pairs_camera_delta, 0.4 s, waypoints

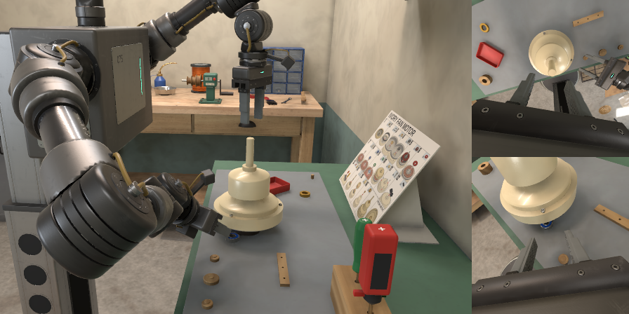R -47 163 935, 45 41 79, 80 21 -57, 50. L 39 -99 980, -1 95 32, -55 26 -80, 53. Base. Camera 539, 2 -95 -32

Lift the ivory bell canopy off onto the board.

R: position x=-9 y=+26 z=+19 rotation rx=+3.2 ry=+0.8 rz=-3.3 | L: position x=-3 y=+30 z=+5 rotation rx=+0.3 ry=+1.2 rz=+0.8 | base forward=+0 left=+0 turn_left=+0.0
